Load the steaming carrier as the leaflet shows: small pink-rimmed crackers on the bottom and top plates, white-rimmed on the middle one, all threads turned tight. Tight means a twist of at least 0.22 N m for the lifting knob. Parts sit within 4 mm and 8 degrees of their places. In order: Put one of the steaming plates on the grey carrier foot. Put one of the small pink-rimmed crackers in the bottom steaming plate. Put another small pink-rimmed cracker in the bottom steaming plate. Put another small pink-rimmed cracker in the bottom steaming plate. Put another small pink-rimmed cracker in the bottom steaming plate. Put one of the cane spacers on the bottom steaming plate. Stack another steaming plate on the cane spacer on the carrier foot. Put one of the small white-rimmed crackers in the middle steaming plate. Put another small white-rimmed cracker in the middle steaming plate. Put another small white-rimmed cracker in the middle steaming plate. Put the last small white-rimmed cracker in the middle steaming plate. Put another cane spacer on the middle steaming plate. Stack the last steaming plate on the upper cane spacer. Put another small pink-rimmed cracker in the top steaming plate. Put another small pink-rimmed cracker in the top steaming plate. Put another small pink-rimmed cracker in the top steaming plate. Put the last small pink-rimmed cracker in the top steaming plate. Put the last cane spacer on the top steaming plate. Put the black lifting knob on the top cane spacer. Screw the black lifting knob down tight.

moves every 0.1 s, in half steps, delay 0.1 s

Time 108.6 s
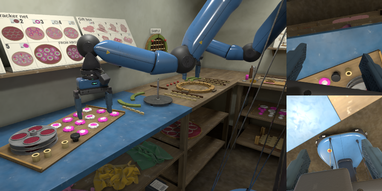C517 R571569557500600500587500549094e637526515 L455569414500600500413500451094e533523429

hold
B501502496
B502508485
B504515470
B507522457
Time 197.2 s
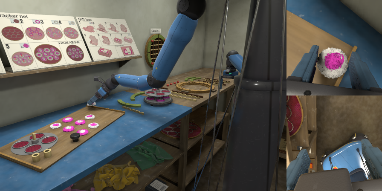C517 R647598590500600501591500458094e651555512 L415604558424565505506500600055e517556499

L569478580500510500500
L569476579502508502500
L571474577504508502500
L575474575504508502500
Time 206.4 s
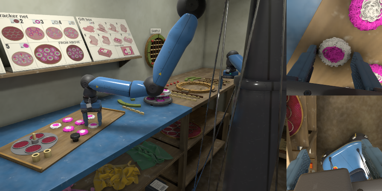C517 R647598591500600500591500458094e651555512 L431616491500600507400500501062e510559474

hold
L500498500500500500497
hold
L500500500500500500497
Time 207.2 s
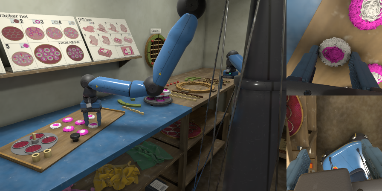C517 R647598590500600501591500458094e651555512 L431613491501600507400500501055e509559474

L505458552500498500500
L509468585
L512476599500496500500
L516482601
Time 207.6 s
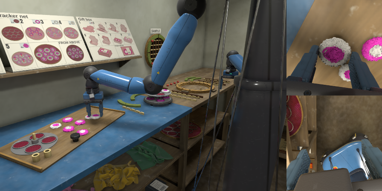C517 R647598590500600501591500458094e651555512 L432606504500600506400500500055e509558478

L522484600498498500500
L526484600498496500500
L532484598
L538486595502498500500
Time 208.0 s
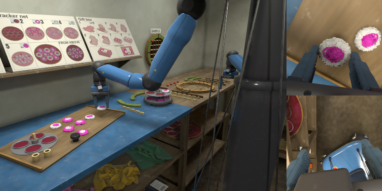C517 R647598590500600501591500458094e651555512 L439603529500600505400500497055e508556488

L540488593502496500500
L544488593
L548486591500498500500
L553486587500498500500
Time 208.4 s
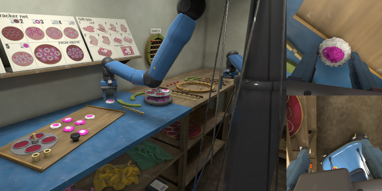C517 R647598590500600501591500458094e651555512 L449600550499600505400500495055e510554497

L557486584500496500500
L561488582
L565488580502498500500
L567486576502498500500
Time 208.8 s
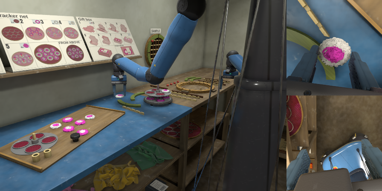C517 R647598591500600500591500458094e651555512 L460598566499600505400499493055e513552503

L572488573502496498500
L574488571
L578486567500498500500
L580486563500498500500
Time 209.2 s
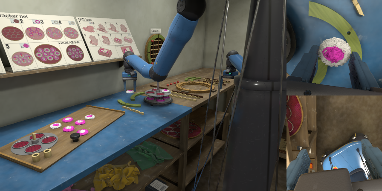C517 R647598591500600500591500458094e651555512 L478595584499600505400500490055e519550513

L582488559502496500500
L585488557
L589488554502498500500
L591486550502498498500
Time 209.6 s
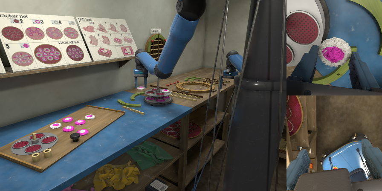C517 R647598591500600500591500458094e651555512 L497592596498600506401499488055e526548519

L589486544502496498500
L586488537
L572490529
L555492519
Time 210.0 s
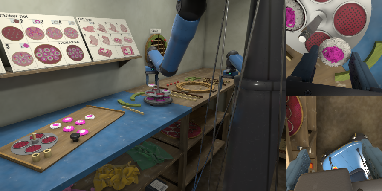C517 R647598591500600500591500458094e651555512 L516590604499600507401500486055e534546524

L529496510
hold
L500498500
hold
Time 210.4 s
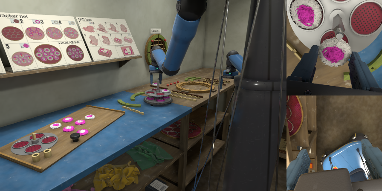C517 R647598591500600500591500458094e651555512 L519589606499600507401500486055e535545525

L500502500500498500500
L500516500
L500530502
L500538502
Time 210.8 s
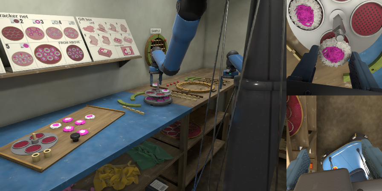C517 R647598590500600501591500458094e651555512 L520592606499600507401500485055e535546525

L500536502
L500528500
L500518500502500500509
hold
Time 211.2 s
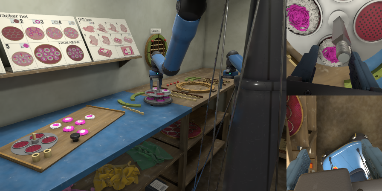C517 R647598591500600500591500458094e651555512 L519599606499600507401500485055e535546524

L500500500500500500500
hold
hold
hold
L494474498
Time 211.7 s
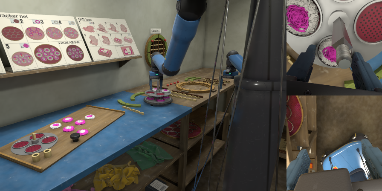C517 R647598591500600500591500458094e651555512 L519599606499600507401500485064e535546524

L483452491500502498500
L449458479502504496500
L418480467504506494500
L402496460504506494500
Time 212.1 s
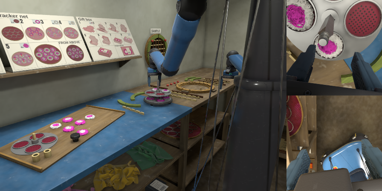C517 R647598591500600500591500458094e651555512 L512592603501600508401502487064e530547522

L401504456502506494500
L403508452504506494500
L407510448504506496500
L409512444504506496500
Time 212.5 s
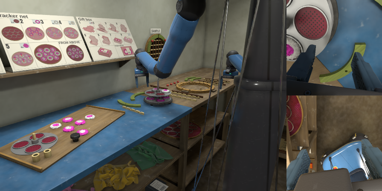C517 R647598591500600500591500458094e651555512 L493593595506599511401507492064e523548517

L412512440504504496509
L414514436506504498500
L416516433506504498500
L420516429506504498500
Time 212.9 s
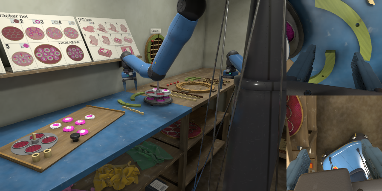C517 R647598591500600500591500458094e651555512 L473596582509599515401509496065e515550510

L422514427506504500500
L427514425506504500500
L429514423506502500500
L429514419506502500500
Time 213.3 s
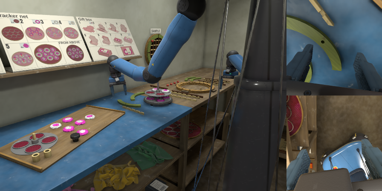C517 R647598591500600500591500458094e651555512 L456599566510598519401511500073e508551502

L431514418508502502500
L433512416508502504500
L437512414508502504500
L439510412508500504500
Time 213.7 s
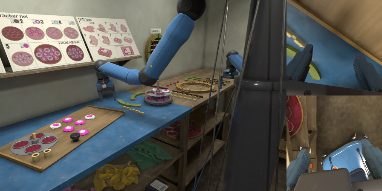C517 R647598591500600500591500458094e651555512 L440602549510596525400509502073e503552493

L440508410508498506500
L441504412507498508500
L445500416507498508500
L454498429505498508500
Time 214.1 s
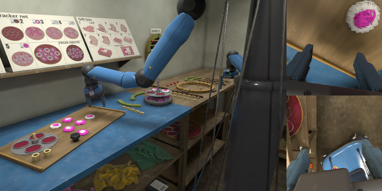C517 R647598590500600501591500458094e651555512 L425604527505595531400504502073e498551482

L465498448504498506500
L482498473502500504500
hold
hold
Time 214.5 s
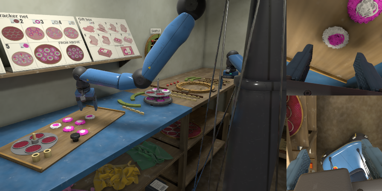C517 R647598590500600501591500458094e651555512 L419604517501594534400500502073e497551479

hold
hold
L502524506
L501548514500500500497
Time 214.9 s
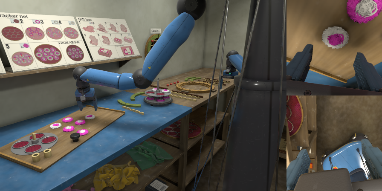C517 R647598591500600500591500458094e651555512 L419604518501594534400500501073e497551479

L501550514
L499538510
L502522504500500500497
hold
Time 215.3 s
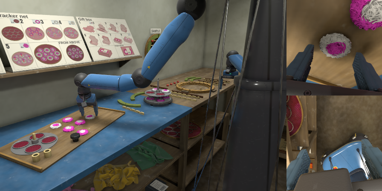C517 R647598591500600500591500458094e651555512 L419613520501594534400500502070e496550480

hold
L500500498500500500497
hold
L500500500500500500497
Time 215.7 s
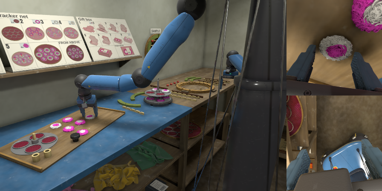C517 R647598590500600501591500458094e651555512 L419614520501594534400500502064e496550481

hold
L500498500500500500497
L500498500
L500500500500500500497
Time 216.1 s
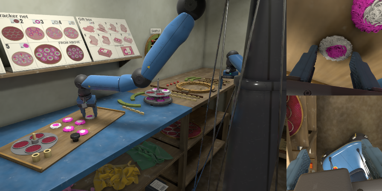C517 R647598590500600500591500458094e651555512 L419614520501594534400500502058e496550481

L500500500
L500500500500500500497
hold
L502496500
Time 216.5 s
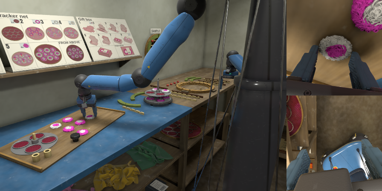C517 R647598590500600501591500458094e651555512 L419614520501594534400500502055e496550481

L505476508
L511454521500502500500
L527454550500508500500
L545464579500512500500
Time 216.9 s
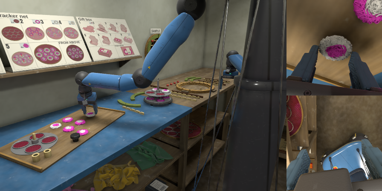C517 R647598590500600501591500458094e651555512 L421609523501594534400500502055e497551481

L556474592500514500500
L562478590500514500500
L567480586500514500500
L569480582500516500500
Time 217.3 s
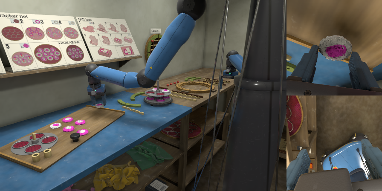C517 R647598591500600500591500458094e651555512 L434602543504594533401500513055e504553489

L575482579500516498500
L579482577500514498500
L582482573500514500500
L584482569502516500500
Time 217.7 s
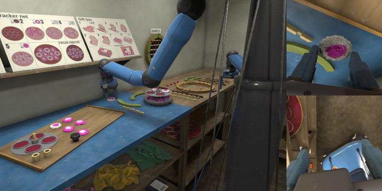C517 R647598590500600501591500458094e651555512 L451598561508594532403500524055e511555495

L588484564502516500500
L592484560500514498500
L595482556500514498500
L595482552502516500500
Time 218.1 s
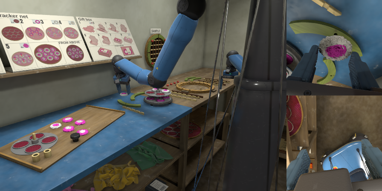C517 R647598591500600500591500458094e651555512 L468595573511594531406500534055e516556498

L599484544502516500500
L602484540500514498500
L600482534500514498500
L596484528500514498500
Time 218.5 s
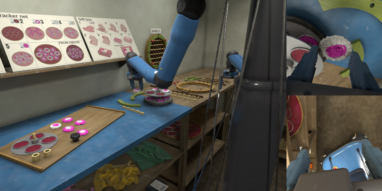C517 R647598591500600500591500458094e651555512 L493591584515594530411500545055e526558502

L579488519500512498500
L557490514502508500500
L532494506502504500500
hold
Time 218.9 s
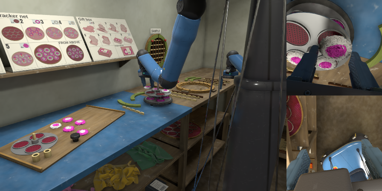C517 R647598591500600500591500458094e651555512 L508589588517594529415500552055e530558502

hold
hold
hold
L503514508
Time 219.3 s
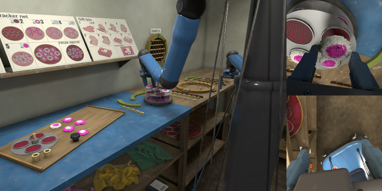C517 R647598591500600501591500458094e651555512 L509589588518594529415500552055e530558502

L507528514
L507536514
L505534510500502500500
L504526504
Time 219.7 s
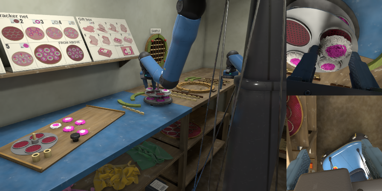C517 R647598590500600501591500458094e651555512 L510594590518594529415500552055e531558502

L502518500500500500509
L500510500
hold
hold
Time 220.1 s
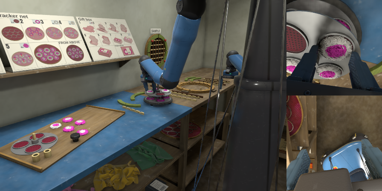C517 R647598590500600501591500458094e651555512 L510599591518594529415500553055e531558502

hold
hold
L492474494
L481454487500500504500
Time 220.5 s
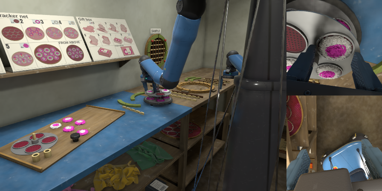C517 R647598591500600500591500458094e651555512 L510597591518594529415500553064e531558502

L445464481501500512500
L411488476501500520500
L396504471499500522500
L394512467496500524500
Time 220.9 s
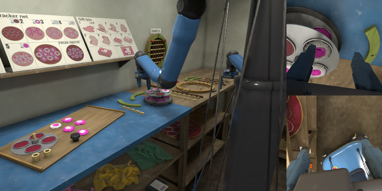C517 R647598590500600501591500458094e651555512 L493592586506595529416489553064e527558502

L396514463496500526500
L398514460494500526500
L401516454492502526500
L403516450490502525509
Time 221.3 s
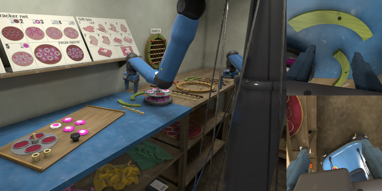C517 R647598591500600501591500458094e651555512 L470596577489596525419476554064e523558499

L403516446491502523500
L405516444489504523500
L408514440486504525500
L412514436485504523500
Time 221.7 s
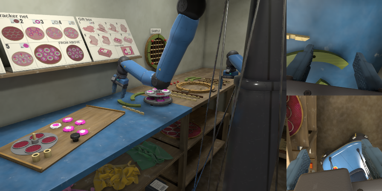C517 R647598591500600501591500458094e651555512 L449599565472594518426467559073e519557497

L414512432483506523500
L416512429481506523500
L419510425481506521500
L421510423479508521500
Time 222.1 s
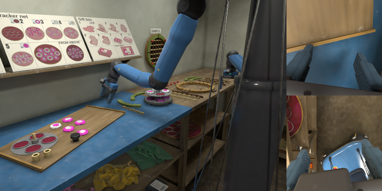C517 R647598591500600500591500458094e651555512 L431602550458591507434465567073e516557494

L425508421477508521500
L427506419475510518500
L429506415475510516500
L431504414473510516500
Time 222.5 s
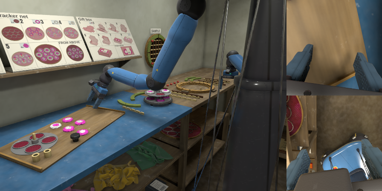C517 R647598591500600500591500458094e651555512 L414604532446584495444469577073e512557490

L433502414471512516500
L435502412471512516500
L440502410471514514500
L442500410471514512500
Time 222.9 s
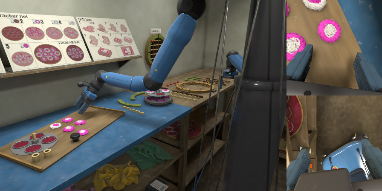C517 R647598591500600500591500458094e651555512 L400604513436575483455482587073e509556487

L444500410471514512500
L447500417471514510500
L458498433478512507500
L471496452484508505500
